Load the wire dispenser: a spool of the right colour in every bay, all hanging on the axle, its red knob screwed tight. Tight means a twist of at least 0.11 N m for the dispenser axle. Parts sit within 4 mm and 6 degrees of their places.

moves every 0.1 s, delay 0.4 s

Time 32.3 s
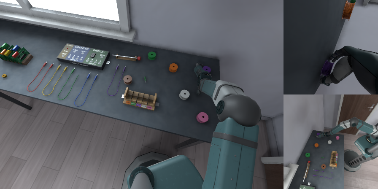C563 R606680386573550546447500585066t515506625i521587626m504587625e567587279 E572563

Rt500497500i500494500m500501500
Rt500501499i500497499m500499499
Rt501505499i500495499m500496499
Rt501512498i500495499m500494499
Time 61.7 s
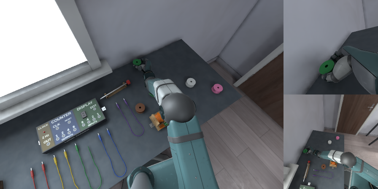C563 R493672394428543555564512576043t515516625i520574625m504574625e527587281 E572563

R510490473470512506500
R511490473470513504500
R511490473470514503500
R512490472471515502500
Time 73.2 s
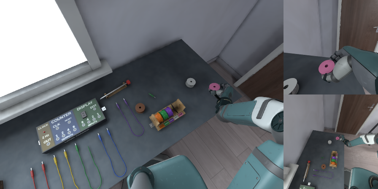C563 R604665343485575564586478546043t515516624i521574625m505574625e572556258 E572563

R463489487489480480500
R463489487490479480500
R462490487490479480500
R463491487491479480500t499512498
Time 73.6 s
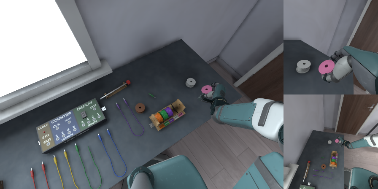C563 R590660336494588547561466571043t515516624i521574625m505574625e563547251 E572563

R464492487491478480500
R464493486492478480500
R464494486493478480500
R464496486493478481500
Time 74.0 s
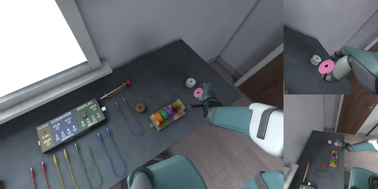C563 R578657330507593536531463588043t515516624i521574625m505574625e558542246 E572563

R464497486494477481500
R466499486495478481500
R469501487496479482500
R474505490497483486500
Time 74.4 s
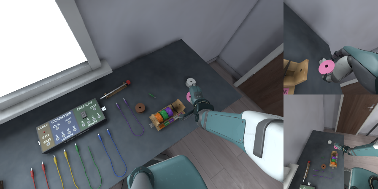C563 R563654324526591531487471595043t514516624i521574625m505574625e549536238 E572563

R481509492498488490500
R489509495499493495500
R495505498499497498500
hold
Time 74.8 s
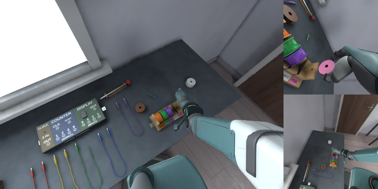C563 R551654318539585536455484588043t514516624i521574625m505574625e545534235 E572563

hold
hold
R501506499501501501500
R501513498502501501500
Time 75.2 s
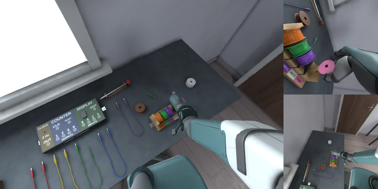C563 R549657317541583537448488585043t514516624i521574625m505574625e544535236 E572563

R501519498502501501500
R501521499
R500520500t501512498
R500517500
R500514500
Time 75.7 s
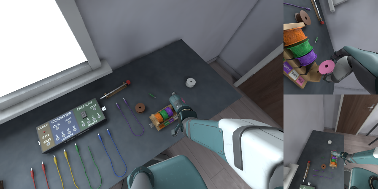C563 R549660317540583538449486585043t514516624i521574625m505574625e544538241 E572563

R500511499t500509499i500496499m500495499
R500507499t500503500i500499500m500498500
Rt500499500i500501500m500501500
Rt500497500i500503500m500503500
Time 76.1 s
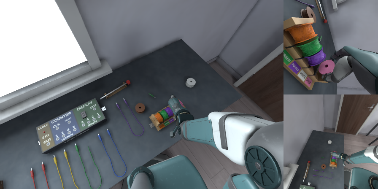C563 R549667317540583539450485585043t515516624i521574625m505574625e545541248 E572563

R500499500t500495500i500505500m500506500
Rt500492500i500510500m500510500
Rt500495500i500507500
Rt501498500
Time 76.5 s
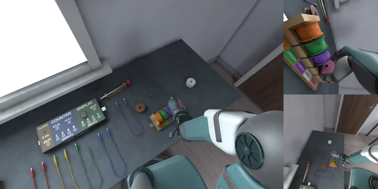C563 R549671317540583539450485585045t514515624i521575625m505574625e545544251 E572563

hold
hold
Rt500501500
hold
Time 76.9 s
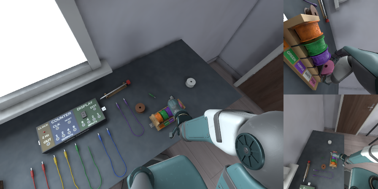C563 R549670317540583539450485585061t514508624i521584625m505584625e545544251 E572563

hold
R500489500t500496500i500504500m499504500
R500479500
R502474501500502502500
R504477503500505505500m500501500
R509482509501510510500
R514486513503515515500
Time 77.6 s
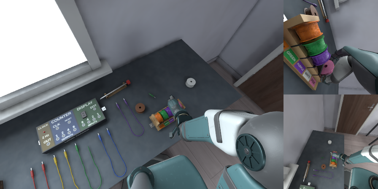C563 R549668317540583539450485585064t515508624i521586625m504586625e545541247 E572563

R518490516504519520500
R519494518504521522500
R520496518505521523500
R521498518506521523500
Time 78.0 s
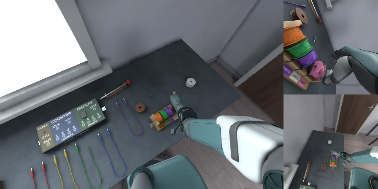C563 R551659319535586536460479589068t515505624i521588625m504588625e546537240 E572563

R521499518507520523500
R521501518507520523500
R521502517507520523500
R522503517508520524500
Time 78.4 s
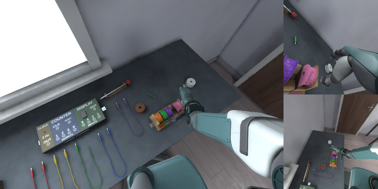C563 R558657326517593533496467594068t515505624i521588625m504588625e549539243 E572563

R522504517509519524500
R521505517509519524500
R521506517509518524500
R521508517510518524500
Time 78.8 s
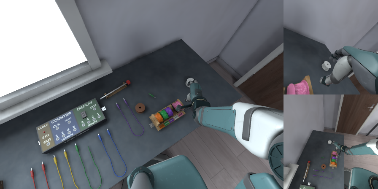C563 R565657334496591540534464587068t515505624i521588625m504588625e554542249 E572563

R522510517510518524500
R522512517510517524500
R520514516510516523500
R518516514510514522500
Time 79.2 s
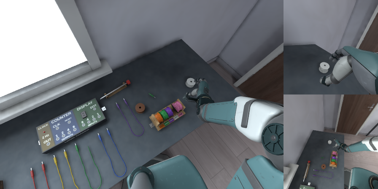C563 R572659342478581554567472569068t515505624i521588625m504588625e558548255 E572563

R514518511508511516500
R510517507505507510500
R505510503502503505500
R502504500
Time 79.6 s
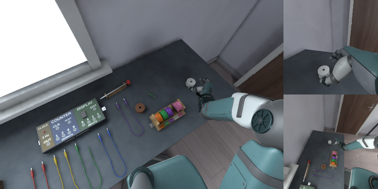C563 R580664350468563571587491548068t515505624i521588625m504588625e563557263 E572563

R501500499
hold
hold
hold
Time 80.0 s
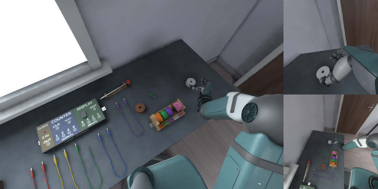C563 R583669353466554577592500540068t515505624i521588625m504588625e565562267 E572563

R498506504
R496512509500499500500
R494517514500498500500
R493517515500498500500
R493516514500498500500
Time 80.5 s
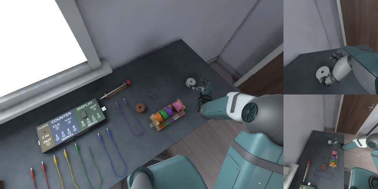C563 R583670354466554577592500540068t515505624i521588625m504588625e565563267 E572563

R495513511
R497508506
R499503502
hold
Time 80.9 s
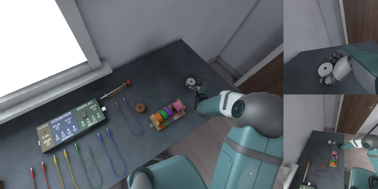C563 R580677359464554576590500543068t515505624i521588625m504588625e564570272 E572563

Rt500507500i500493500m500494500
Rt500513500i500487500m500488500
Rt500513500i500488500m500488500
Rt500511500i500488500m500488500
Rt500499500i500499500m500501500
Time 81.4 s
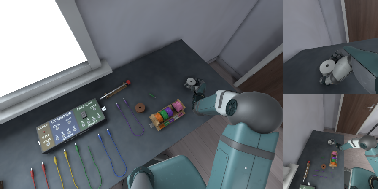C563 R579679361463554576590500543068t515505624i521588625m504588625e564572274 E572563

Rt501503500i500498500m500502500
Rt501508499i500496499m500501499
Rt501511499i500494499m500498499
Rt501512498i500491498m500495499
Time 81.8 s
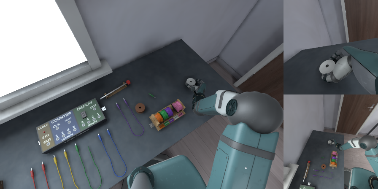C563 R579679361463554576590501543044t515516624i521576626m504575626e564572274 E572563

Ri500491499m500495500
Ri500491499
Rm500495499
hold
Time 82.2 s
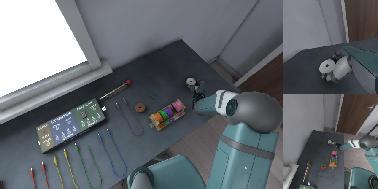C563 R579679361463554576590500543043t515518624i521576625m504577625e564572274 E572563

R500498500
R500490500
R500481499500500500500
R499478497497501503500
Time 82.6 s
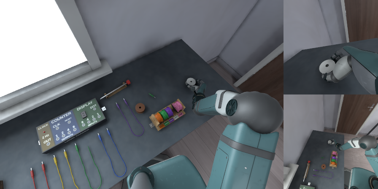C563 R579679361463554576590500543042t515518624i521574625m504575625e564572274 E572563

R497480496493502507500
R495483494487504512500
R493485491482506516500
R492486489479508518500
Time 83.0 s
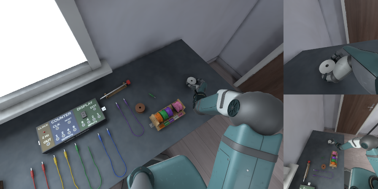C563 R579675361463554576590500543042t515517624i521574625m504575625e564569272 E572563

R491486489477509518500
R490488488475510517500
R490489487475511516500
R490490487475512515500
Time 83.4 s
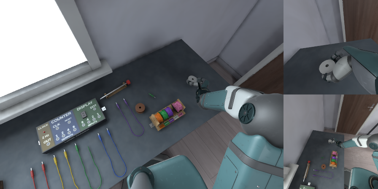C563 R577668357457561567590525534042t515517624i521574625m504575625e560556263 E572563

R489490487474513513500
R488490486473513512500
R488491485473513510500
R487491485472513508500
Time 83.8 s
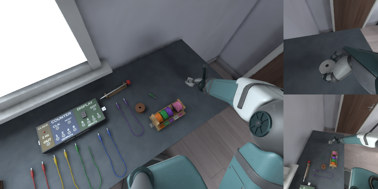C563 R573663352451570552584554507042t515517624i521574625m504575625e558551258 E572563

R486492484472513507500
R485492483471513505500
R484493482471513503500
R483493480471512501500
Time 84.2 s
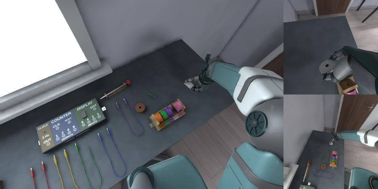C563 R568660345448578533573562470042t515518624i521574625m504575625e557553261 E572563

R482494478470511499500
R479494475470510497500
R477495472470508495500
R472498467472505494500
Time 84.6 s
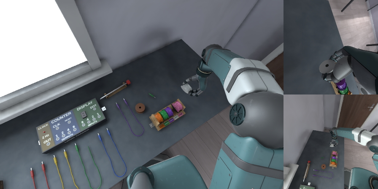C563 R562656337448585510560545434042t515518624i521574625m504575625e555562269 E572563

R471502464475502494500
R477509471482500495500
R486513481490499497500
R494511491
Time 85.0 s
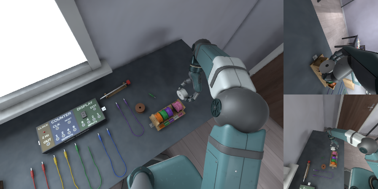C563 R553653325452586481551510415042t516517624i521574625m504575625e550570275 E572563

hold
hold
hold
R502507500502499501500
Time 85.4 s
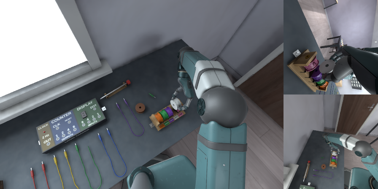C563 R545657314458583463551488415042t516517624i521574625m504575625e546573277 E572563

R502514499503499502500
R502519499
R501521500
R500521500501500500500
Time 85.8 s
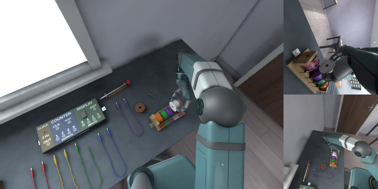C563 R545658314457583464551489415042t516517624i521574625m504575625e546573277 E572563

R500518500
R500514500
R500512500t499509499i501495499m500498500
Rt500503500i500498500m500499500
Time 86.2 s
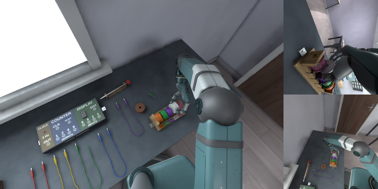C563 R545666313456583465552492415042t516517624i521574625m504575625e547576278 E572563

Rt500499500i500501500m500501500
R500500500t500497500i500503500m500503500
Rt500495500i500505500m500506500
Rt500492500i500509500m500509500
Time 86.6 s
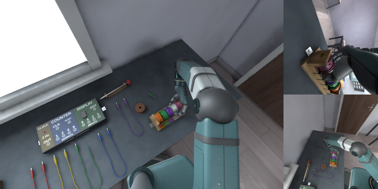C563 R545671313456583466552492415043t515517624i521575625m505575625e547579280 E572563

Rt500494500
Rt500497500i500504500m500503500
hold
hold
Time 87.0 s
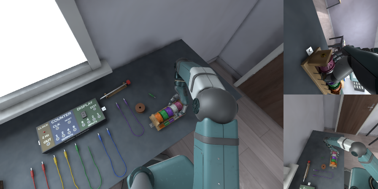C563 R545671314456583466552492415054t515512624i521580625m505581625e547579280 E572563

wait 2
R500490499
R500480499
R500474500
R500477500
R500486500
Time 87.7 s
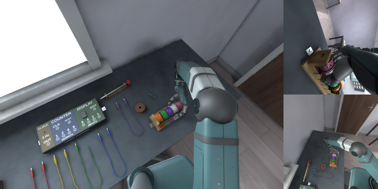C563 R545671314456583466552492415060t515509624i521585625m505584625e547578279 E572563

hold
hold
R500500500
hold
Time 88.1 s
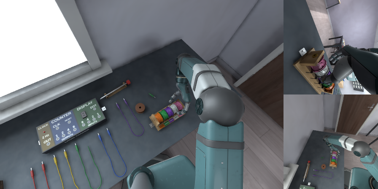C563 R545662314457583466552492415060t515509624i521585625m505584625e547573277 E572563

Rt500498501i500503501m500495499
Rt500492501i498510501m500479490
Rt500484500i496516499m501466472
Rt500482498i495516497m501467457
Ri496511498m503481465
Rm501495479
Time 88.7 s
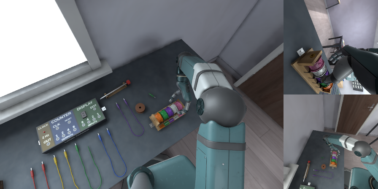C563 R545661314456583466552492415061t515508625i521587626m505581624e547573277 E572563

Rt500497499m500499491
Rm500499495
hold
hold
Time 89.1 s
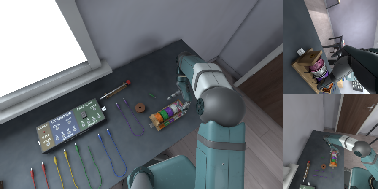C563 R545661314456583466552492415070t515490623i516605624m506544581e547573277 E572563

hold
hold
hold
hold
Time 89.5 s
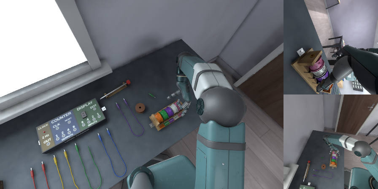C563 R545661314456583466552492415072t515488623i515605624m506543575e547573277 E572563

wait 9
R497495504502497503500t500511502i500490502
R493491510504493506500t500517502i500482502
R487490518507488511500t500516501i500484501
R483493524510483515500t500511500i500488500
R479497527512479517500t500510500i500489500
R477499529513478518500t500514500i500488500
R477500529512476517500t500507500i500493500
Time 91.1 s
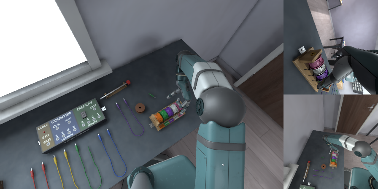C563 R543659316454582466558499418053t515500625i515592626m506543575e545573277 E572563

R477501528512476517500t500504500m500500499
R477502526512475516500t500501500i500497500m500501500
R477503525512474515500t500502500
R477503524512474514500t500504500
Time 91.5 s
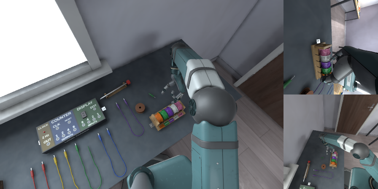C563 R533657328445575463576527441032t515514625i515578626m506543575e541576278 E572563

R476503524512473514500i500497499
R476503523512473513500t501507499i501492499m500500498
R475504521511473512500t500503500i500497500m500499500
R475503520511472511500t500500499i500502501
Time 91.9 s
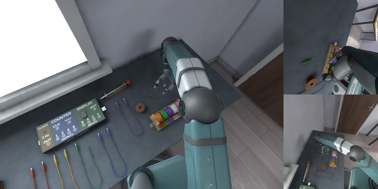C563 R523658338444569454582552476028t515516625i515575625m506544574e536581280 E572563

R475504518511472510500t499498500m500500501
R476503517511472509500t500498500
R475504516511471508500
R475504516512471507500
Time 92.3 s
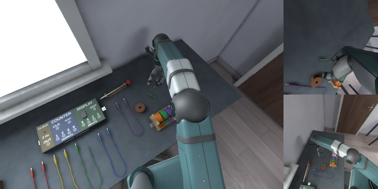C563 R513660346452567444573567517020t515522624i516570625m506543574e531586282 E572563

R475504514512471506500
R475503512512471505500
R475504511511470504500
R476505510511470504500
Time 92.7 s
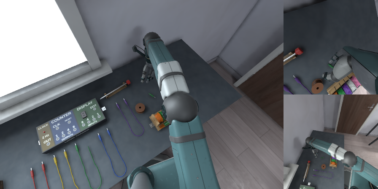C563 R502661353468571437549569553024t515520624i516573626m506544574e526591282 E572563

R476505509512471503500
R476504507513471502500
R476504506513471501500
R477505505513471500500
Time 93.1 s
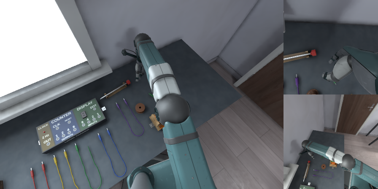C563 R493663358489579440516561577024t515520624i516574626m506544574e521593281 E572563

R478506504513471499500
R480507502513472499500
R482507501513475498500
R486507500510481498500
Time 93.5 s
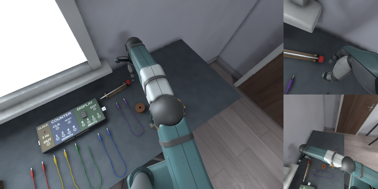C563 R484666362509588454479547586024t515520624i516574626m506544574e516589279 E572563

R491506500507487499500
R495504500
R498501499501498500500
hold
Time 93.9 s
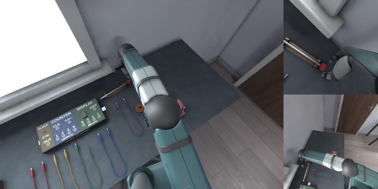C563 R477669363525594477448533579024t515520624i516574626m506544574e513584276 E572563

hold
R502508499
R505517497500501500500
R507522496
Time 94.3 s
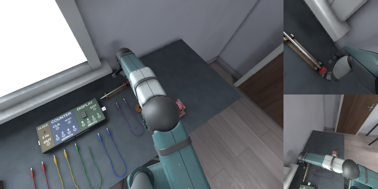C563 R475670363527595483442530576024t515520624i516574626m506544574e513583275 E572563

R506520496501501500500
R504512497
R501504499
R500501500500500500500
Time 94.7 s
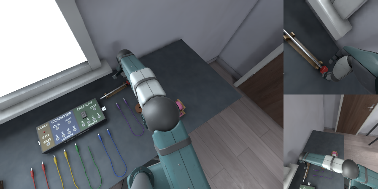C563 R476675363527595483442530576024t515520624i516574626m506544574e513584276 E572563

R500501500t500506500i500493500
Rt500512500i500487500
Rt500512500i500487500
Rt500510500i500493499
